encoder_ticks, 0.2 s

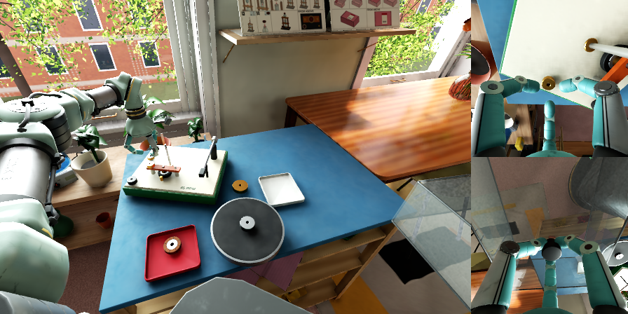R joints 126 60 -94 107 -119 142 86, 399 -332 301, 0 0 -100, 0 100 0, 15, tips 0 -13 144, 14 10 144, -13 10 145. L joints 100 58 -111 52 -109 101 -146, 533 573 74, 0 -1 -100, -30 -95 1, 34, tips 0 25 133, 22 -13 133, -22 -12 132. Torso joints 250. Base. Head 24 38. Camera 106 35 533, 72 32 -62, 41 -91 0
3483,2726,977,3267,689,3663,3029,15,0,-13,144,14,10,144,-13,10,145,3187,2705,787,2642,809,3193,392,34,0,25,133,22,-13,133,-22,-12,132,250,0,0,2048,2321,2481

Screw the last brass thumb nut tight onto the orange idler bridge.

3486,2724,976,3265,689,3666,3027,41,3,15,124,-33,-15,83,32,-14,91,3178,2706,791,2643,811,3180,397,35,0,25,132,22,-12,132,-23,-13,133,250,0,0,2048,2320,2481
